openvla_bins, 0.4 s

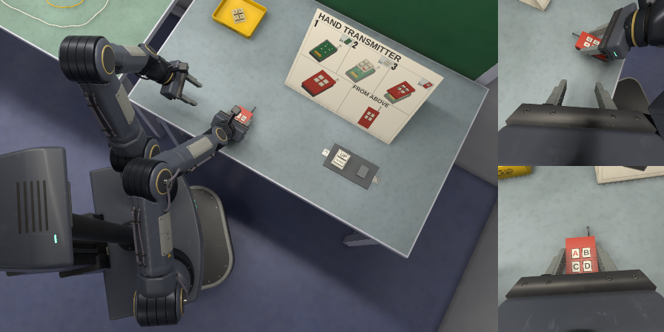R -28 -166 1392, 36 -41 84, 84 53 -10, 56. L -175 -235 1320, 57 30 77, -22 95 -21, 55. Base. Camera 1348, 0 -21 -98

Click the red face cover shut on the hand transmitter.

129 125 116 128 128 128 108 128 128 128 128 128 128 127 128 128 128
